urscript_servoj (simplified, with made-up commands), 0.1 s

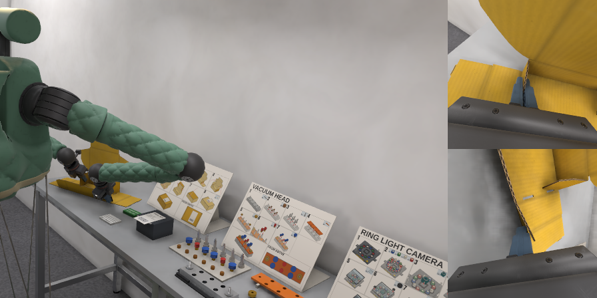R joints 61 43 -106 127 15 -72 12, 571 -80 874, 55 13 -82, 83 -5 55, 0. L joints 70 48 -110 119 14 -68 99, 689 189 885, 66 3 -75, 4 -100 0, 2. Torso joints 851. Base. Camera -1049 -1395 1704, 88 40 -25, 43 -89 11
right: servoj([1.0652, 0.7537, -1.8457, 2.2086, 0.2560, -1.2595, 0.2122])
right: rq_move(255)
left: servoj([1.2134, 0.8403, -1.9153, 2.0685, 0.2447, -1.1861, 1.7346])
left: rq_move(250)
set_torso([0.851])
set_base([0.000, 0.000, 0.0000])

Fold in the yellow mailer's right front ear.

right: servoj([1.1070, 0.7357, -1.8245, 2.1718, 0.3635, -1.2325, 0.1759])
left: servoj([1.2113, 0.8363, -1.9212, 2.0561, 0.2610, -1.1658, 1.7223])
left: rq_move(255)
set_torso([0.849])
set_base([0.000, 0.000, 0.0002])
